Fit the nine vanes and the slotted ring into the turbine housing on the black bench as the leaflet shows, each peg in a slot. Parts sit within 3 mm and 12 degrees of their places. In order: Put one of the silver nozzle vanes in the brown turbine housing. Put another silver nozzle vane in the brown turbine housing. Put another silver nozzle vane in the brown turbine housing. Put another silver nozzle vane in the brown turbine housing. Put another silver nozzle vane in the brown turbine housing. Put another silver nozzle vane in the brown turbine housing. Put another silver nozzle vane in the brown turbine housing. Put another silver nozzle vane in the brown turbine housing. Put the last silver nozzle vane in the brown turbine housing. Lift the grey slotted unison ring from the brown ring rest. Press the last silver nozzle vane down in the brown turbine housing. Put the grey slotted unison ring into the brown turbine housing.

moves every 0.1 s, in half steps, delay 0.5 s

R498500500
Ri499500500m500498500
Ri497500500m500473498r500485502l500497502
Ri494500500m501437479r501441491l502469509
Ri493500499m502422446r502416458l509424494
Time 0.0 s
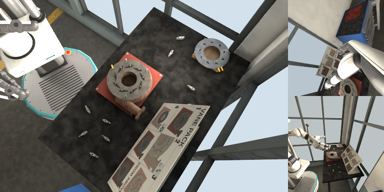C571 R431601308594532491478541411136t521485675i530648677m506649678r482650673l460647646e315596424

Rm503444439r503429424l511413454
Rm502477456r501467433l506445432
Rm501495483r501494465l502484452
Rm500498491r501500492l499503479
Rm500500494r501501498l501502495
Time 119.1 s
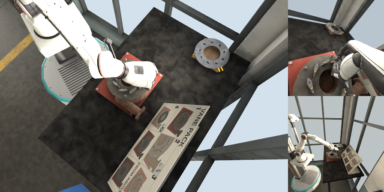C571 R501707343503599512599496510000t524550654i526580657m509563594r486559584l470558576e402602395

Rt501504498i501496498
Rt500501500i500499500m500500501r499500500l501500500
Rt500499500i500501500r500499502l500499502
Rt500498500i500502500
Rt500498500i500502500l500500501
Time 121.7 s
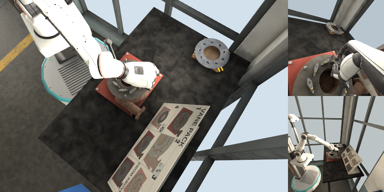C571 R502706343502599512599496510009t524545655i525587657m509563602r486558592l469557582e402602395

R498468500
R498482500
R498492500
R498496502
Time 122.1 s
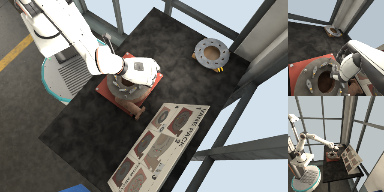C571 R501697344503599512599496510011t525544654i525589657m509562605r486557594l470556584e400600398

hold
hold
hold
hold
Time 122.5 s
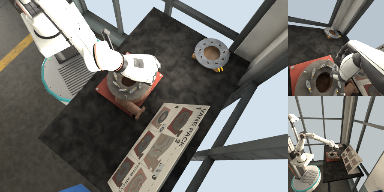C571 R502692343503599512599496510009t525545655i525589657m509562605r486557594l470556584e399600398

B500502500
B499512500
B498525500
B498531500
B499526500
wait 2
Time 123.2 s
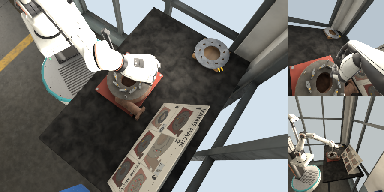C571 R503692344503599512599496510009t525545655i525589657m509562605r486557594l470556584e401600400

hold
hold
hold
hold
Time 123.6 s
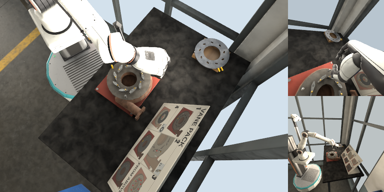C571 R512692351502599512599497510009t525545655i525589657m509562605r486557594l470556584e409600406

hold
R507496505500502500500
R520494510500504500500
R541494518498508502500
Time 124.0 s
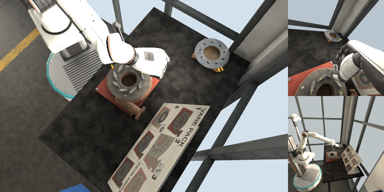C571 R511692350502599512599496510009t525545655i525589657m509562605r486557594l470556584e409600405

R558494526496514501500
R577494536496518501500
R590496540496520501500
R596498541494520501500
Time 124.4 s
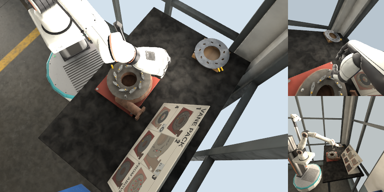C571 R513692351502599512600497508009t525545655i525589657m509562605r486557594l470556584e410600405

R597496544494520499500
R597496544494520499500
R597500544494520499500
R597502544492520498500
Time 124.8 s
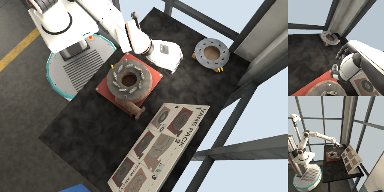C571 R530692358501599510600500496009t525545655i525589657m509562605r486557594l470556584e416602408

R595504543492520498500
R595506543495520497500
R594512541495520497500
R590518540495518497500
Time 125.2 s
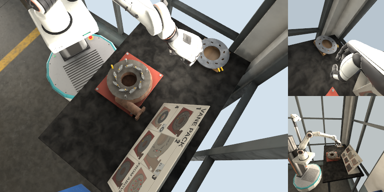C571 R551692367500600507598502480009t525545655i525589657m509562605r486557594l470556584e428607410

R582524537494516499500
R562528527494514499500
R539528518496510497500
R518520510
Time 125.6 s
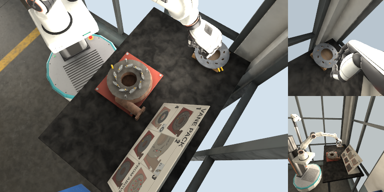C571 R572694376499600503594502465009t525545655i525589657m509562605r486557594l470556584e442618413

R505512503
R500504500498500498500
hold
hold
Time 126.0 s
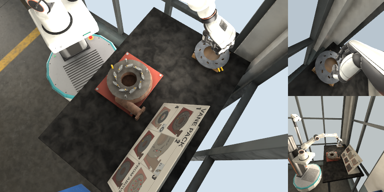C571 R586701382499600501589501455009t525545655i525589657m509562605r486557594l470556584e454632416

hold
Rt500498502i499504502m500500501
Rt499480514i498521507m499507516r499501508l500499502
Rt498446519i499561505m497538546r497515539l501500524
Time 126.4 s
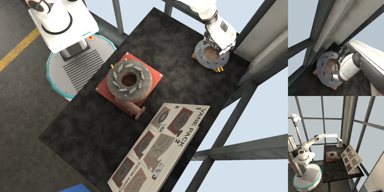C571 R587703382500600500589500455009t525545655i525589657m509562605r486557594l470556584e455633417

Rt496418501i503579493m495592549r494563563l495530558
Rt495428484i502567484m496613523r494613544l488591553
Rt498455476i506536486m500583497r496610509l484620507
Rt500483485i504515492m502537489r502567486l491587479
Rt501494493m502510495l499535476
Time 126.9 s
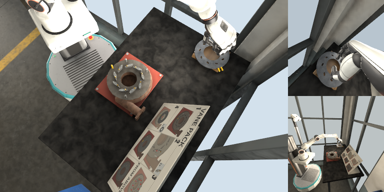C571 R587703382500600500589500455047t524524670i523614665m508570626r485558607l470554591e455633417

Rr503507495l501510488
R496502501t501505503i501494506m500495506r501496505l503496504
R492510498500502500500t501509509i500489512m500489512r500490511
R492518498t500508509i500497504m500498503r500495506l501498502
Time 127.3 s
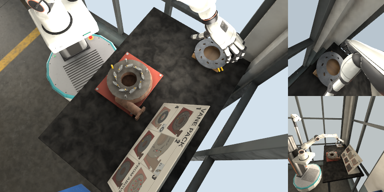C571 R587703382500600500589500455136t521449651i529683649m506682650r481681646l455672625e455633417

R494524499500502500500t500505503i500498501m500499499r500496504l501500501
R496524499t500502501i500497502m500497502r500498502
R496524501t500504503i500498501m500499501l501497503
R496520501t500510506i500495503m500498502r500498502
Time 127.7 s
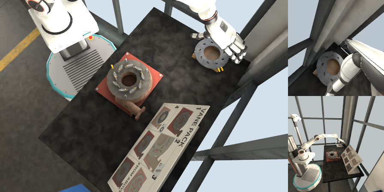C571 R587704382500600500589500454136t521452653i530679654m506679655r482679650l458671626e454633417

R496514501t501518510i500491504m500496501
R496508501t501521510i500489505m500494502
R498504502t500516508i500492504
Rt500508504i500497502r500498502l500502498
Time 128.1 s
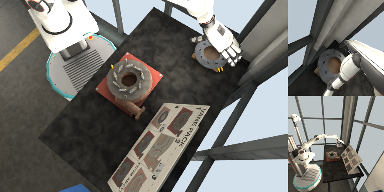C571 R586711382500600500589500454136t521459660i530675657m506676657r482675655l459668629e455633416

Rt500501501i500500501m500501500l500501499
Rt500499500r500497502
Ri500498502m500499502r500497502l500499500
Rt499497498i500500501m500499502r500497503l500499501
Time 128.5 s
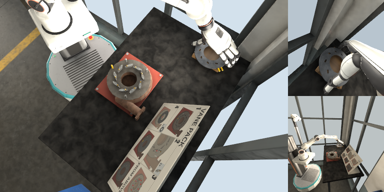C571 R586712382500600500589500454136t522475668i530666661m506671659r482674656l460666631e455633417

Rt500505502i500497503m500497503
Rt500509503i500495502
Rt500512504i500493503m500496502r500498502l499500500
Rt500511503i500493503m500496502r500497502l500499501
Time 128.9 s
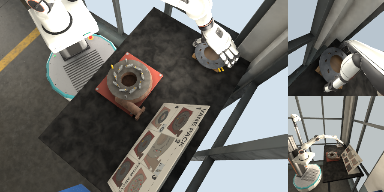C571 R586713382500600500589500454136t522475669i530667662m506672659r482671658l460665632e455633417

Rt500511503i500492504
Rt500513504i500490505m500496502l500499500
Rt500514504i499489505m500495502r500498501l500499501
R498492500t501516504i499488505m500495503l500499501
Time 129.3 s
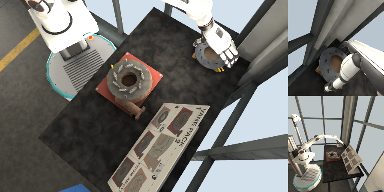C571 R586713382500600500589500454136t522477669i530666663m506669662r483669661l460664633e455633417

R498482500t501517504i499488505m500494503r500498502l500499501
R492468498500504500500t501518505i499487506
R483450495500510500500t500518505i499486506r500499501l500499501
R471444490500518500500m500494502r500499501l500499501
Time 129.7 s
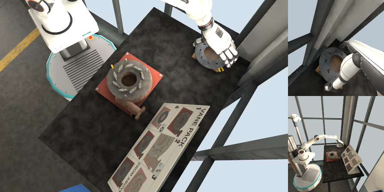C571 R586713382500600500589500454136t521479670i530665664m506667663r483666663l460662635e455633417

R460460486502526500500t500510502i500495502m500497502r500498501l500498502
R454478485500530500500
R450480484500532502500t499472492i501513496m500505500r500497502l500497502
R450484484499532504500t499476496i501510499m500502503r500495504l500495504
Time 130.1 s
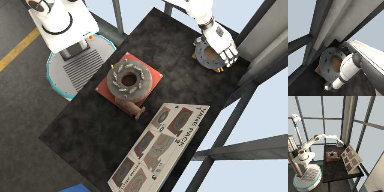C571 R585707381500600500587499450136t522491673i529656669m506663666r483664664l460661636e453630417

R453488482499532504500t499484498r500495503l500495504
R465494489500522502500t500498500i500498502m500496503r500494503l500495503
Rt500505503i500494504m500494504r499494503l500495503
Rt500505503l500495503
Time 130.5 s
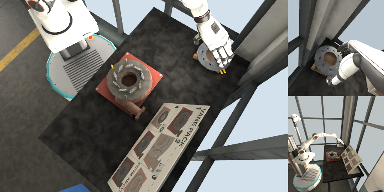C571 R576700378502600500574499432136t522495674i529654670m506661668r483662665l460658638e447622419

Rt500504502i500495503m500495503r500496503l500495503
R496496499500500498500t500507502i500494503m500495503r500495502l500496503
Rt500506502i500495503m500495503r500495501
Rt500504502i500495503m500495503r500494500
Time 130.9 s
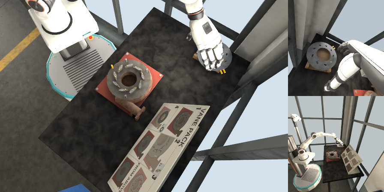C571 R570699375501600500562499421136t521478672i530659671m506660671r483655670l460651643e444618420

R498498502i500495503m500495503r500495500l500498501
Rt500502500i500494502m500495501r500495500l500497502
Rt500506501i500495502m500495501r500495500l500498501
Rt500506501i500495501m500495500r500495500
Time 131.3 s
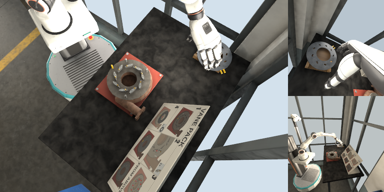C571 R570699375502600500562499421136t521485675i530652675m506654676r482649673l460647646e444618420

Rt500506500m500495500r500495500l500498501
R498496502t500494499i500504499m500501500r500508500l499504498
R498486502t500487496i500511496m500509498r500514498l499509495
R498474500t500480493i500515493m500515495r500519495l499515491
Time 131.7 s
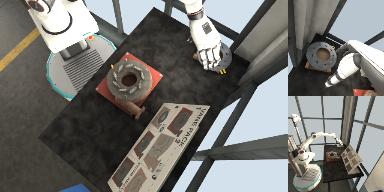C571 R570699375502600500562499421135t521489676i530643679m506647678r482642672l460643648e444618420

R498466500t500482491i500515492m500514492r500516492l501512492
R496468499t500482490i500518488m500511491r500516489l501513490
R496476501t498484490i500517487m500511490r500517487l500514488
R498486502t498487488m500516487r500511490l497517484
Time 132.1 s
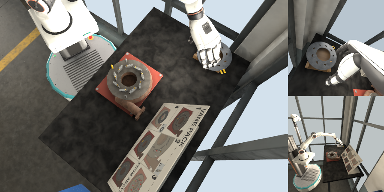C571 R570697375502600501562499421136t521484675i530649676m506650677r482650672l460647646e444618420

R498492502t500492491i500509492r500509492
Ri500505495m500509494r500505495
R498498500r500504497
hold
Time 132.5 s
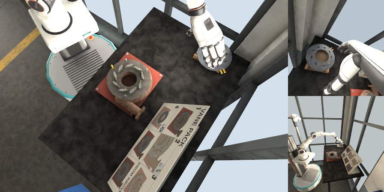C571 R570692375502600501562499421136t521464664i530668664m506663667r482668660l461661636e443617420

B501500500
B507503500
B516506500
B520508500
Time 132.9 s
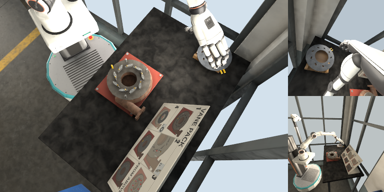C571 R570691375502600500562499421136t521455655i530677656m506677657r482677652l458673624e443617420

B513505500
R496496501
hold
hold
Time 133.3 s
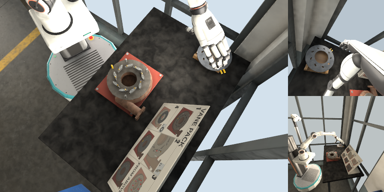C571 R572691373502600500562499421136t521456655i530677656m506677657r482678651l458673624e446617418

hold
hold
hold
R498496502500496500500
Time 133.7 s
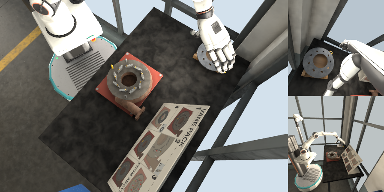C571 R575691371502600501562499421136t521456655i530677656m506677657r482678651l458673624e449617416

R502494502500492500500
R503494505500486500500
R505494505500480500500
R509494506498474498500
